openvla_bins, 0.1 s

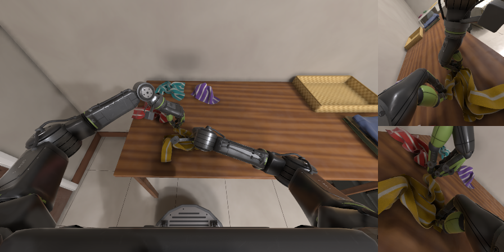R 34 87 661, 0 63 77, -3 -77 63, 0, tips 14 40 125, 21 52 126, 4 49 125, -13 47 122, -28 49 109. L -60 -3 648, 0 63 78, -99 10 -8, 0, tips 16 -39 125, 21 -53 126, 8 -51 125, -13 -47 122, -28 -49 110. Base. Head 0 52. Camera 1350, 0 -62 -79

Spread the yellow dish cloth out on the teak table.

129 127 125 128 125 125 1 128 128 128 128 128 128 128 128 128 128 128 128 128 128 128 128 128 128 128 128 128 0 128 128 128 128 128 128 128 128 128 128 128 128 128 128 128 128 128 128 128 128
